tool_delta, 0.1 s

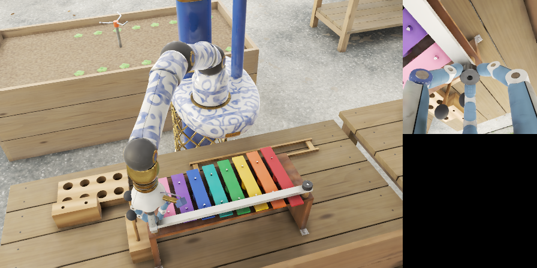R -153 820 564, 0 100 0, -76 0 -64, 24, tips 0 -20 146, 17 10 145, -17 10 145. Base. Camera 1040, -2 67 74, 100 3 0

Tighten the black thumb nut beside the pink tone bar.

R500499499500500554486t500513494i484490491m516490491 B500500500
